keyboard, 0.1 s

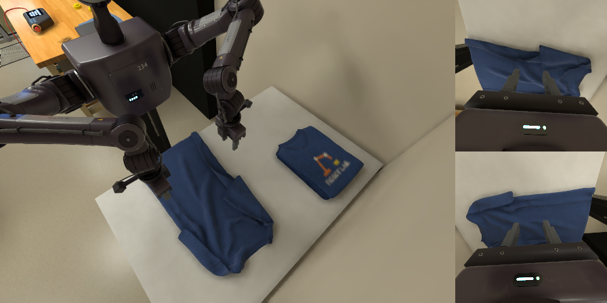R -216 671 274, 0 100 0, -65 0 76, 50. L 10 672 471, 0 100 0, 66 0 -76, 49. Base. Camera 942, 0 84 54, 100 0 0

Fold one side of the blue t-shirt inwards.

R> a1 r1 w1 L> a1 r1 w1
